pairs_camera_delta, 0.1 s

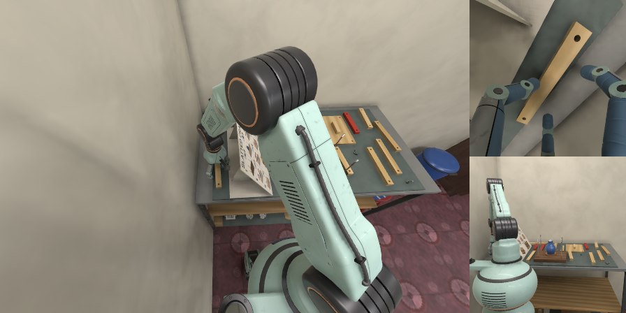R -82 45 780, 0 54 84, -99 8 -6, 75, tips 0 -21 147, 50 29 147, -50 29 146. Base. Camera 737, 0 -54 -84

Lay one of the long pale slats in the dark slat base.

position x=+1 y=+3 z=+7 grip=+1 thumb thumb_x=+0 thumb_y=+1 thumb_z=-1 index index_x=+0 index_y=+0 index_z=+0 middle middle_x=+0 middle_y=+0 middle_z=+0
